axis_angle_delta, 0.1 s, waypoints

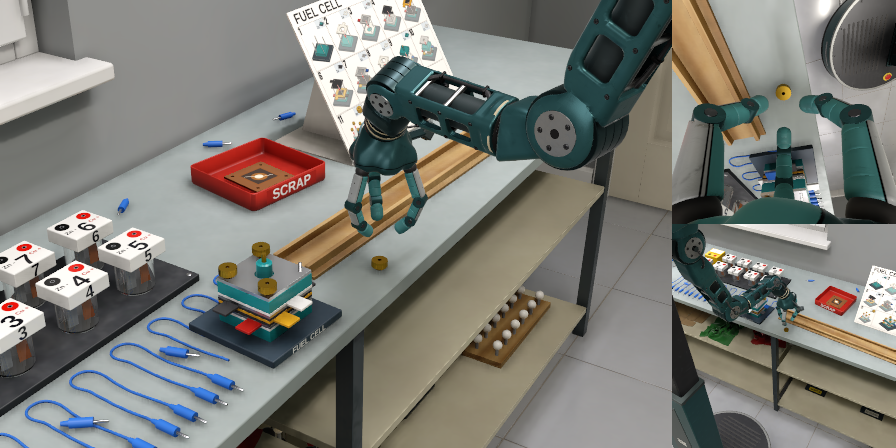R 512 -97 82, 0 0 -100, -74 68 1, 40, tips 0 -28 152, 24 14 152, -24 14 152. Base. Camera -174 933 744, 53 -70 -48, -80 -60 0

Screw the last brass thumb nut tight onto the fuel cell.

position: 0.0 0.1 -4.1; rotation: -0.33 -0.85 -0.41 0.4; gripper: 4.0; index: 0.0 0.0 0.0; middle: 0.0 0.0 0.0
base: 0.0 0.0 0.0
